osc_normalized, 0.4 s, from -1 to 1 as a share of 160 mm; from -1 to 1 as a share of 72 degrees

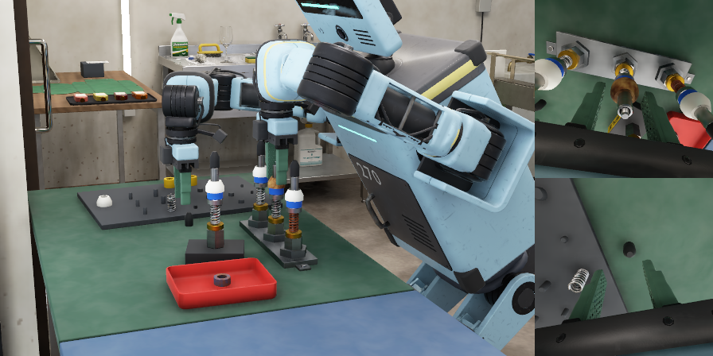R 497 -186 66, 0 0 -100, 1 100 0, 46. L 349 -3 145, 0 0 -100, 1 100 0, 46. Base. Camera 882 1385 531, -34 -91 -25, -94 35 1

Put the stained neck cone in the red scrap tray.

[0.308, -0.355, 0.045, 0.002, 0.000, -0.028, 0.17, -0.001, 0.002, -0.055, 0.000, 0.000, 0.000, 0.90, 0.000, 0.000, 0.000]
